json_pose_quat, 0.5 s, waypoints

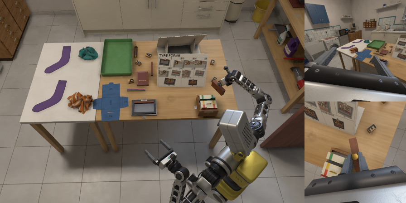R 467 -427 213, 41 -7 -91, -18 -98 0, 19. L 367 364 448, 100 1 -7, -2 -94 -33, 110. Base. Camera 42 670 1651, 39 -35 -85, -67 -74 0
{"right": {"position": [0.467, -0.427, 0.213], "rotation": [0.019, 0.973, -0.086, 0.211], "gripper": 0.019}, "left": {"position": [0.367, 0.364, 0.448], "rotation": [0.118, -0.721, 0.121, -0.672], "gripper": 0.110}, "base": [0.000, 0.000, 0.000]}

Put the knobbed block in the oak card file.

{"right": {"position": [0.504, -0.387, 0.228], "rotation": [-0.047, 0.952, 0.219, 0.209], "gripper": 0.000}, "left": {"position": [0.367, 0.365, 0.448]}}
